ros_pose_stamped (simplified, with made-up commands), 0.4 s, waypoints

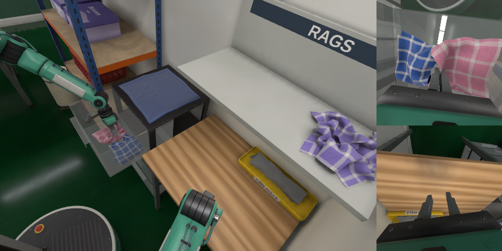R 664 -199 915, 36 21 -91, -51 86 0, 32. L 448 372 712, 9 -34 -94, -24 91 -35, 3. Base. Camera 464 -350 1575, 34 56 -76, 90 -42 9
right_pose: {position: {x: 0.6638, y: -0.1994, z: 0.9145}, orientation: {x: -0.261, y: 0.941, z: 0.055, w: 0.208}}
right_gripper: {position: 0.0321}
left_pose: {position: {x: 0.4482, y: 0.3723, z: 0.7115}, orientation: {x: -0.129, y: 0.976, z: -0.176, w: 0.021}}
left_gripper: {position: 0.0033}
base: {forward: 0.0000, left: 0.0000, turn_left: 0.000}

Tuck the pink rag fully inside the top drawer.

right_pose: {position: {x: 0.6637, y: -0.1994, z: 0.9146}, orientation: {x: -0.261, y: 0.941, z: 0.055, w: 0.208}}
left_pose: {position: {x: 0.4496, y: 0.3677, z: 0.7036}, orientation: {x: -0.128, y: 0.974, z: -0.188, w: 0.023}}
left_gripper: {position: 0.0027}
